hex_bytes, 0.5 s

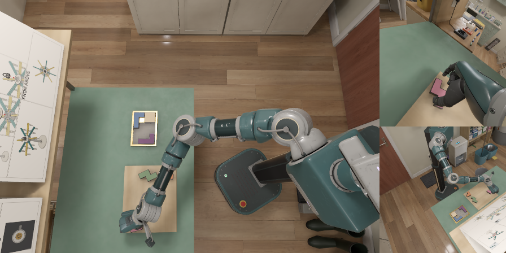R -226 1121 -157, 6 98 -21, -97 1 -25, 42, tips 15 7 125, 15 86 125, 6 43 75, -10 40 67, -21 39 60. Base. Camera 1172, 0 97 24, 100 0 0

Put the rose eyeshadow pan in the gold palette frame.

7FD8098368097F37FC8EA800800800800800800800800800800800800800800800800800800
